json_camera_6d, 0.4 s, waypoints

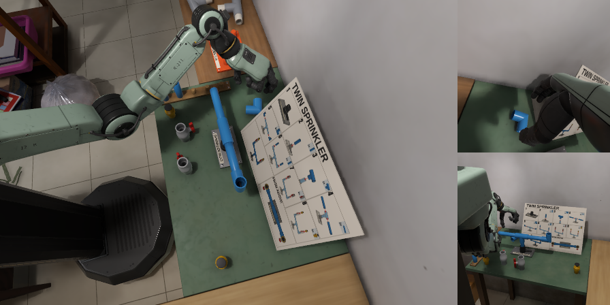R 81 -229 814, 4 35 94, 96 26 -14, 78, tips 19 8 149, 30 105 150, 9 105 150, -13 48 80. Base. Camera 821, -2 -35 -94
{"arm": {"position": [0.081, -0.229, 0.814], "rotation": [0.289, -0.901, 0.323, 0.957, 0.258, -0.136], "gripper": 0.078, "thumb": [0.019, 0.008, 0.149], "index": [0.030, 0.105, 0.150], "middle": [0.009, 0.105, 0.150], "ring": [-0.013, 0.048, 0.080]}, "base": [0.000, 0.000, 0.000]}

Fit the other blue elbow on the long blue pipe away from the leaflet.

{"arm": {"position": [0.096, -0.188, 0.873], "rotation": [0.050, -0.817, 0.575, 0.999, 0.034, -0.038], "gripper": 0.078, "thumb": [0.019, 0.010, 0.149], "index": [0.030, 0.104, 0.150], "middle": [0.008, 0.104, 0.150], "ring": [-0.013, 0.048, 0.079]}, "base": [0.000, 0.000, 0.000]}
